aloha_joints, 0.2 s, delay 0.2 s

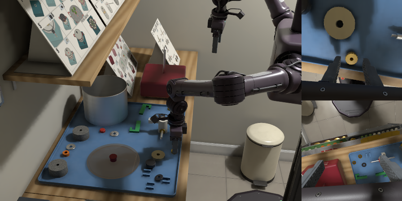R joints 145 20 -103 106 -84 51 173, 373 -41 378, 0 0 -100, 0 100 0, 110. L joints 104 50 -125 101 -65 4 -27, 471 277 36, 0 0 -100, 26 -97 0, 43. Torso joints 765. Base. Camera 229 1466 1008, 24 -82 -52, -96 -28 1
[1.808, 0.881, -2.179, 1.757, -1.127, 0.069, -0.465, 0.39, 2.531, 0.357, -1.791, 1.858, -1.460, 0.893, 3.019, 1.00, 0.765, 0.000, 0.000, 0.000]

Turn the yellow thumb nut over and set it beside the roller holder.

[1.757, 0.873, -2.177, 1.733, -1.090, 0.041, -0.477, 0.39, 2.534, 0.357, -1.791, 1.857, -1.462, 0.895, 3.017, 1.00, 0.764, 0.000, 0.000, 0.000]
